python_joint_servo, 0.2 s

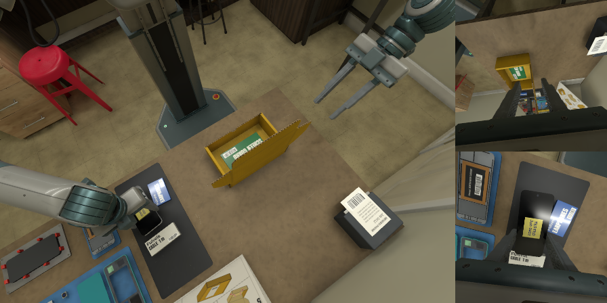R joints 45 56 -63 103 63 -84 36, 536 -378 52, 0 -1 -100, -11 99 -1, 69. L joints 67 55 -75 96 111 -64 -60, 607 216 218, 0 -65 -76, 100 -1 0, 50. Torso joints 804. Base. Camera 737 -153 718, -33 15 -93, 55 84 -6
right.servo_j([0.780, 0.977, -1.093, 1.800, 1.107, -1.470, 0.635])
right.gripper.move(0.069)
left.servo_j([1.168, 0.958, -1.306, 1.671, 1.932, -1.110, -1.047])
left.gripper.move(0.050)
torso.move(0.804)
base.move(0.000, 0.000, 0.000)

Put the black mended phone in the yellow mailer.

right.servo_j([0.845, 0.908, -1.147, 1.887, 1.092, -1.541, 0.424])
right.gripper.move(0.058)
left.servo_j([1.168, 0.958, -1.306, 1.669, 1.932, -1.110, -1.048])
